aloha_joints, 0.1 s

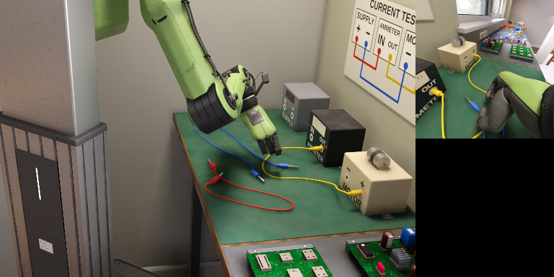R joints -25 39 120 -108 159, 268 -443 55, 38 -26 -89, -72 -68 -11, 13, tips 18 28 107, 17 67 107, 7 44 74, -10 40 66. Torso joints 752. Base. Camera -914 -831 670, 81 41 -43, 47 -88 4
[-0.432, 0.683, 2.089, -1.885, 2.783, 0.13, 0.018, 0.028, 0.107, 0.017, 0.067, 0.107, 0.007, 0.044, 0.074, -0.010, 0.040, 0.066, 0.752, 0.000, 0.000, 0.000]

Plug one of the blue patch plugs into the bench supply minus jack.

[-0.392, 0.646, 2.059, -1.928, 2.860, 0.13, 0.018, 0.028, 0.107, 0.018, 0.067, 0.107, 0.007, 0.044, 0.074, -0.010, 0.040, 0.066, 0.752, 0.000, 0.000, 0.000]
